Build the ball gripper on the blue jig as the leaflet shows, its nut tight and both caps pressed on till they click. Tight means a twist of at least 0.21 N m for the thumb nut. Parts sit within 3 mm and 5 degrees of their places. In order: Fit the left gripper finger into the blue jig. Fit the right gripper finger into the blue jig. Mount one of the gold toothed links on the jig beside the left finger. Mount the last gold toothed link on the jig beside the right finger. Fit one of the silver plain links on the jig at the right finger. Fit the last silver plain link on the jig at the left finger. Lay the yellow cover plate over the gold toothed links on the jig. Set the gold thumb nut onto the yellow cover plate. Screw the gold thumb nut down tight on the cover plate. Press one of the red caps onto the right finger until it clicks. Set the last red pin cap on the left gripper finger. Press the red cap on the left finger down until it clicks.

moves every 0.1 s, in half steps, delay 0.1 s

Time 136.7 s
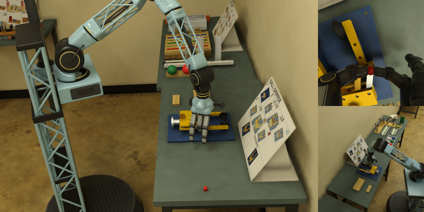C531 R534764630500600500463500407009t500482655i530594676m500515657r470594676e485606687

R500520500
hold
R500514500
R499504502
R499496502
R500488500e497496508
R500486500
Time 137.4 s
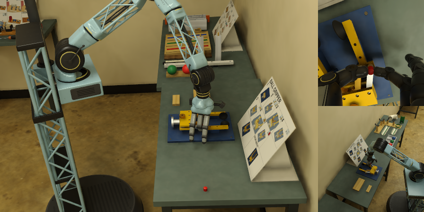C531 R534763630500600500463500407009t500482656i530594676m500515658r470594676e485606688

R500490500
hold
hold
hold
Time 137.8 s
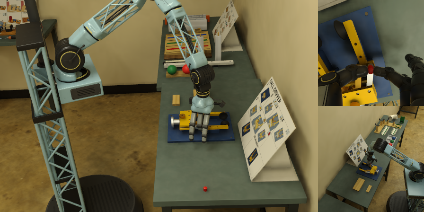C531 R534762630500600500463500407009t500482657i530594676m500514659r470594676e485606689

Rt500508495m500486492
R500498500t500500499m500499500
R500500500t500499500m500501500
R500498500
R500480500t500500499m500500499
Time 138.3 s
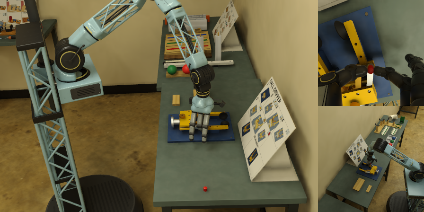C531 R535762630500600501463501407013t500480658i530594676m500516660r470594676e485606689

R498460493500498500500i500502499r500502499
R495458465500482500500t500497499i500504498m500503499r500504498
R495472429500462500500t500493500i500516492m500507500r500517491
R495488397500448500500i500520489m500508501r500520489
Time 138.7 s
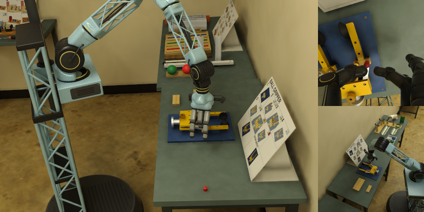C531 R534755625500600500472500404014t500479657i530597675m500517659r470596675e482602687

R492498381500442500500t500495501i500519488m500506501r500517490
R489506376500442500500i500514490r500514490
R492512375500442500500i500511491r500511492
R491514377499440497500
